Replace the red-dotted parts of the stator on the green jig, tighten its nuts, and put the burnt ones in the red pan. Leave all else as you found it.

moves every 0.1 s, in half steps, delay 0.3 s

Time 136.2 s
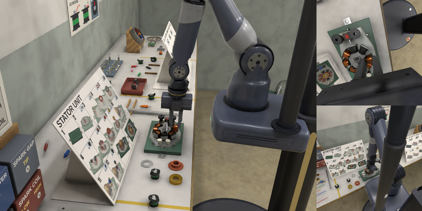C527 R519654511499600500599501490019e525511511

R500510500
R500510500
R502510500
R502510500
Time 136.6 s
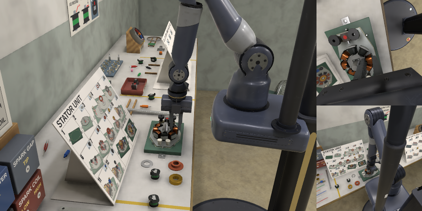C527 R519657511500600500599500490019e522513511

R502498500
hold
hold
hold
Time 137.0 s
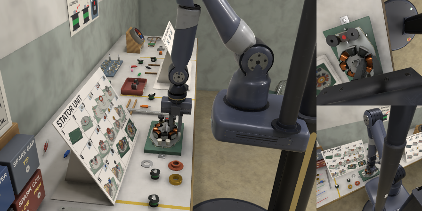C527 R519658511500600500599500490019e521514511

hold
hold
R500500502500500500506
hold
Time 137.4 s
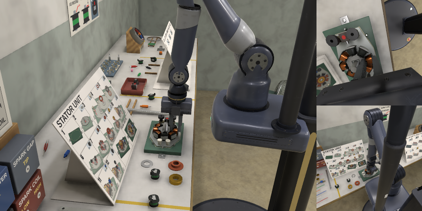C527 R519658511500600500599500490019e521514511

hold
hold
hold
hold
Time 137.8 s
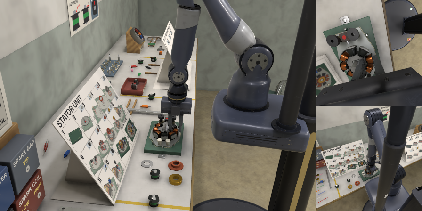C527 R519658511500600500599500490025e521514512

R502478500
R502456499
R502448490
R502448476
R501460447
R500478419498500500519
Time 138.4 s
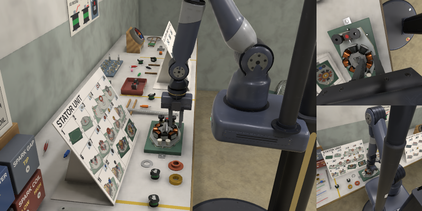C527 R519650510500600500599500490025e530508511

R498492394
R497500380
R499514382
R500532403
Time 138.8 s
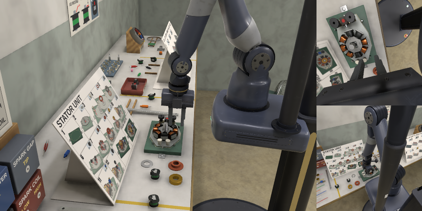C527 R519645494500600500599500490040e538503499

R499554432
R499568456
R499562479
R500546494500500500500
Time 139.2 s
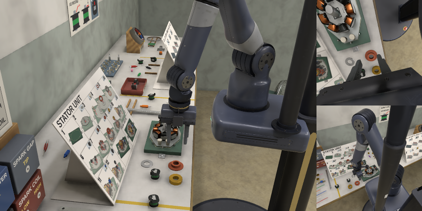C527 R518651473500600500599500490044e534510483

R500524500
hold
R501500502
hold
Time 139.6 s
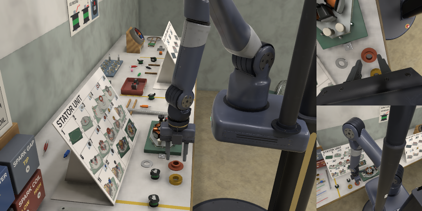C527 R518662470500600500599500490044e527519476

hold
hold
R501508502
R501518504
R499518504
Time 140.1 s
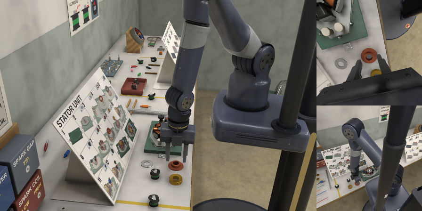C527 R518662470500600500599500490044e526519476

R500514502
R501508502
hold
hold
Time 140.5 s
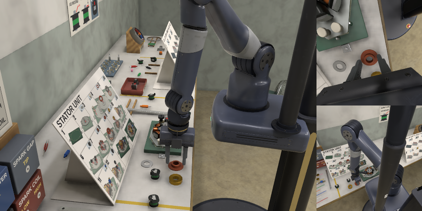C527 R518666470500600500599500490044e524522474

R500498500498500500484
hold
hold
hold
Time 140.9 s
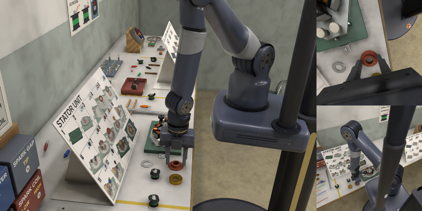C527 R518666470500600500599500490041e523523474

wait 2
R501476502500494500500
R501450502500488500500
R503430503500482500500
R502424507500476500500
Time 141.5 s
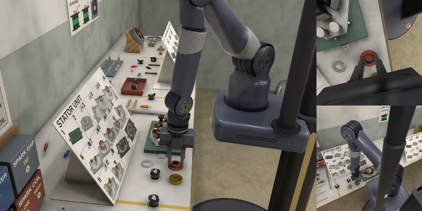C527 R518664470500600500600500492031e524521475

R499426520500472500500
R495434538500468500500
R489446559500464500500
R485464575500466500500
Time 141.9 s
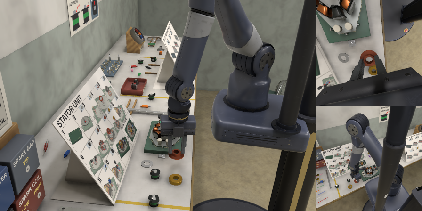C527 R518651471500600500600500506031e536508484

R484482587500468500500
R482492595502468500500
R482500595502468500500
R482506595501468502500
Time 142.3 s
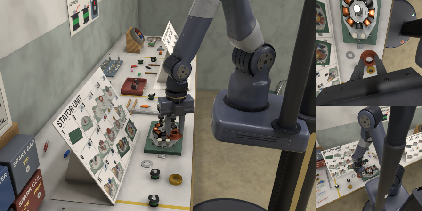C527 R515640485500600499595500531031e542502497

R485514585501470502500
R488522571502472500500
R493530544502480500500
R497530520502490500500
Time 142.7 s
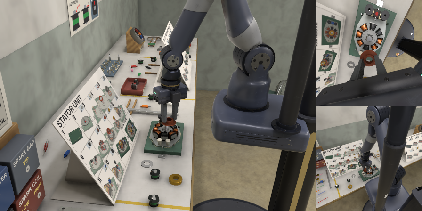C527 R511641504500600499585501553031e538502509

R499520506500496500500
hold
hold
hold
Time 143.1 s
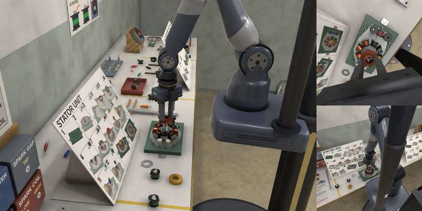C527 R510647512500600499577500563031e532506512

R502502500502500500500
R502506500
R502510500
R500510502
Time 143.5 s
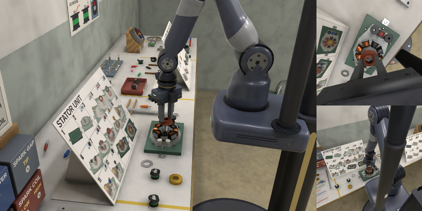C527 R510647512500600500577500563031e531506512

R500510502
R502510500
R502512500
R502510500
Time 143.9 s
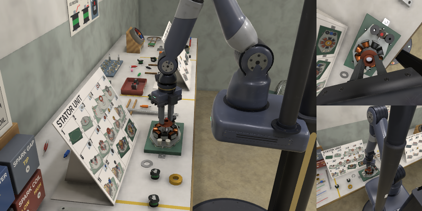C527 R510650512500600500577500563031e529508512

R500510502
R501510502
R502510500
R502510500
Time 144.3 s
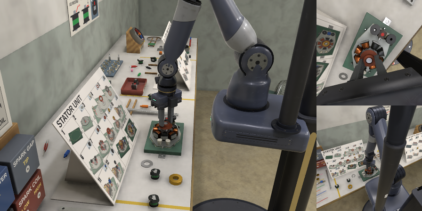C527 R510652512500600500577500563031e526510512

R500510500
R502512500
R502512500
R501510502
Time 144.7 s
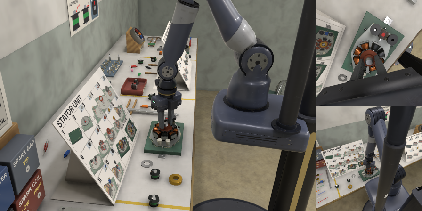C527 R510654512500600500577500563031e524512512

R502498500
hold
hold
hold
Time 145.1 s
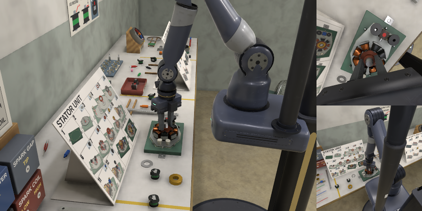C527 R510656512500600500577500563031e523513512

hold
hold
R500500502500500500506
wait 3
R502498500500500502506
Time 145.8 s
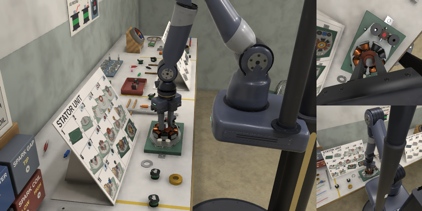C527 R510656512500600500577500563031e522513512

R502498500500500502506
R502500500500500500500
R502500500500500500497
hold
hold
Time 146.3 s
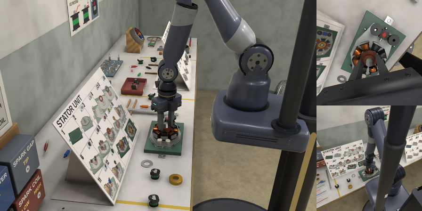C527 R510656512499600500577500563037e523513512

R500496502
R501480502
R500462498
R498454485
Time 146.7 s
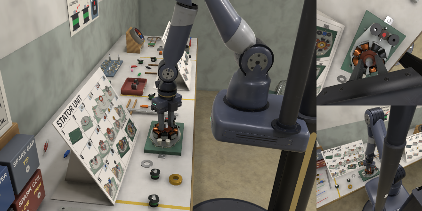C527 R510655512499600500577500563034e523513512

R489458468499500498520
R478470447
R470484429
R463492410
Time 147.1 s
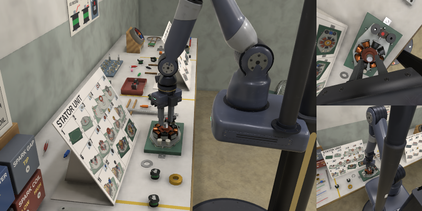C527 R509648510499600500577500563034e531506510

R459498399
R461508400
R463522408
R472540431
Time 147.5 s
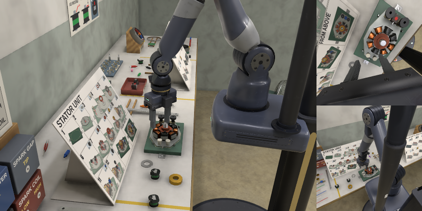C527 R502645493500600500577500563054e532507498

R479554451
R488564472
R495566488
R499554498
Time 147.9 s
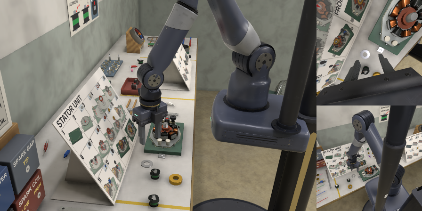C527 R495651475500600500577499563054e524516487

R500536500
R501518502
hold
hold
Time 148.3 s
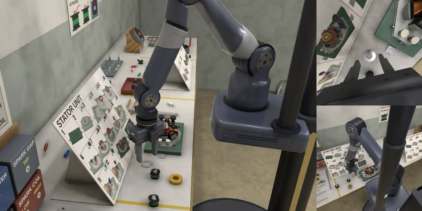C527 R493665472500600500577500563054e517525483

hold
R502500500
R501506502
R501510502
R501510502
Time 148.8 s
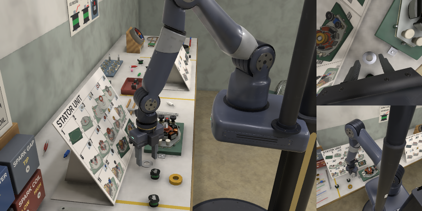C527 R493666472500600500577500563054e516526483

R501510502
R501510502
R500508502
R501498502500500500485
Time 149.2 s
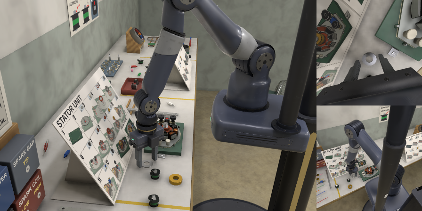C527 R493668473500600500577500563054e515528482

hold
hold
hold
hold
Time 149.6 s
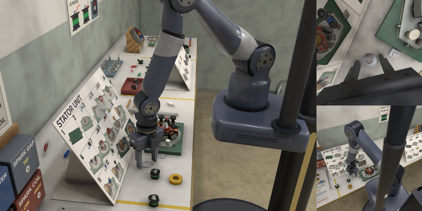C527 R493669473500600500578500563046e514528482

hold
R502474500500496500500
R502448500500492500500
R503432503500486502500
R504426507500482500500
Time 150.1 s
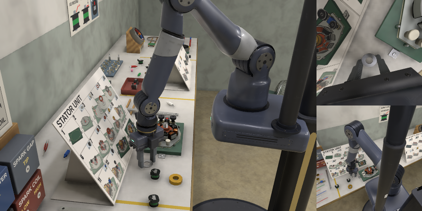C527 R493667473501600500577500564040e515526483

R510424519500478500500
R516430535500476500500
R523448555500476500500
R529466573500474500500
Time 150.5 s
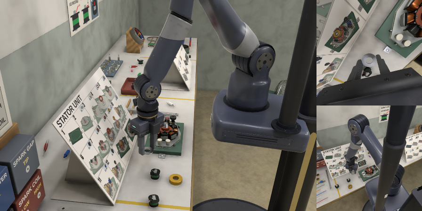C527 R495649475500600500566500575040e525514488

R535482583500474500500
R537492590500476500500
R536500587500478500500
R536506585500478500500
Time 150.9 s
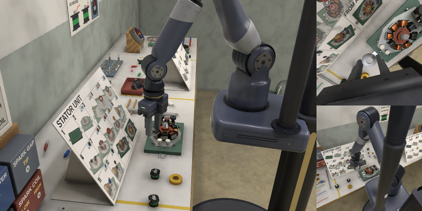C527 R501643491500600499550501586040e533506498

R533514581502478500500
R529520567502480500500
R518528542502486500500
R508530517500492500500
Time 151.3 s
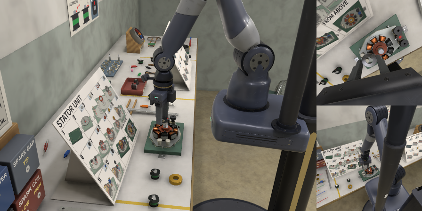C527 R508645509500600499535501594040e534505509

R501518504
R500506502
R500500500502500500500
hold
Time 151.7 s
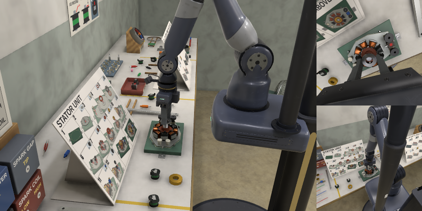C527 R510650513500600499530501595040e529508513

hold
hold
R501502502
R502506500
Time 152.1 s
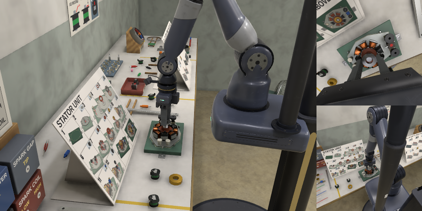C527 R510650512500600500530500595040e529508512

R502510500
R502510500
R502510500
R502510500
R501512502
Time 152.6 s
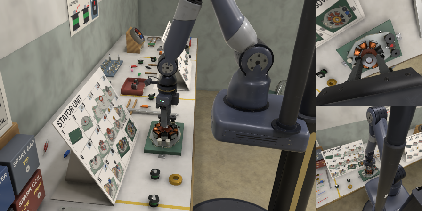C527 R510652512500600500530500595040e527510512

R501512502
R502510500
R502510500
R502498500
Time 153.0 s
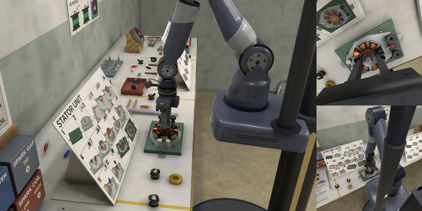C527 R510654512500600500530500595040e524512513

hold
hold
hold
hold
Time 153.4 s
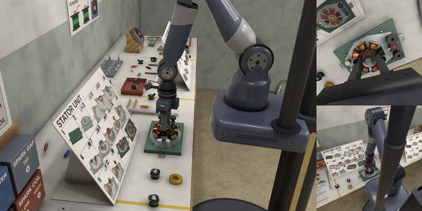C527 R510655512500600500530500595040e524512512

hold
R501500502500500500508
hold
hold
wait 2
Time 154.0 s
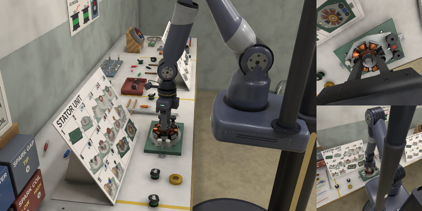C527 R510655513500600500530500595048e524512513

hold
R502476500
R501456494
R506454468
R507464438500498500508
R509476416
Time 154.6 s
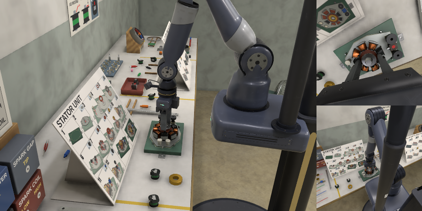C527 R510650512500600500530500595048e528508512

R512488402498498500500
R514494386
R515496374498498500500
R515502368
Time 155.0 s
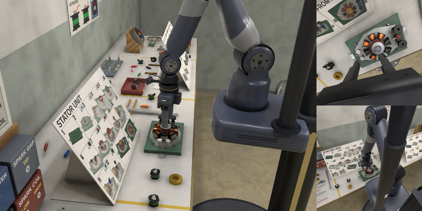C527 R511645498500600500529500596056e535504501

R516510370498498500500
R515520392498498500500
R512532412498498500500
R507550432
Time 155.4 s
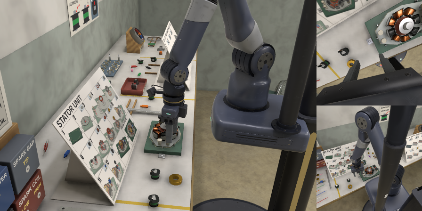C527 R514645471500600500528500596056e539507483

R504562451498498500500
R502560474
R502546492
R502524500
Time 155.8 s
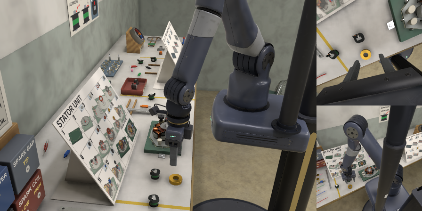C527 R516654453500600500526500596056e535516469

hold
hold
R501512504
R500526506
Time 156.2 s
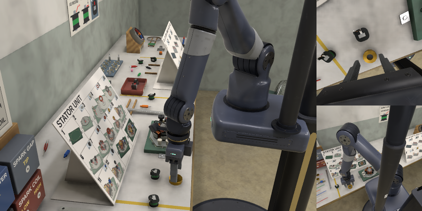C527 R517662451500600500526500597056e532521465

R501530504
R500522502
R501512502
hold
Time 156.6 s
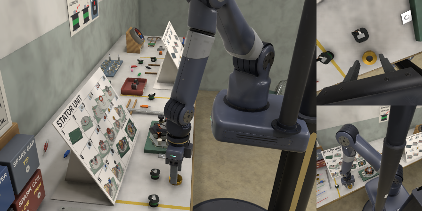C527 R517666451500600500526500597056e529524464

R502500500
R500498500500500500481
hold
hold
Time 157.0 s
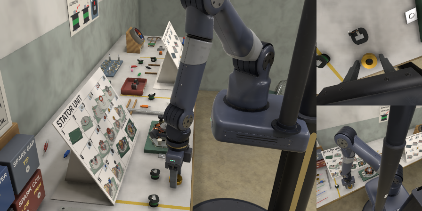C527 R517668451500600500526500597056e529526463

R501500502
hold
hold
R501500502500500500493
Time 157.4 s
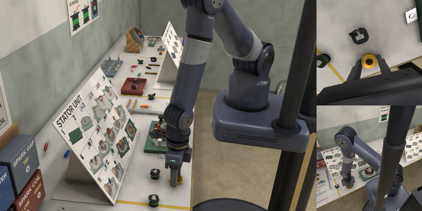C527 R517668451500600500526500597043e529526463

R501500502500500500504
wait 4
R502476500
R501448502
R501428504
R500422508
R498426524
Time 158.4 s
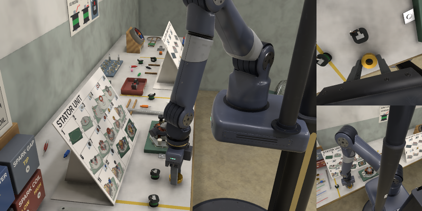C527 R517661452500600500526500597043e531521465

R497438547
R493450568
R491464584
R489478602
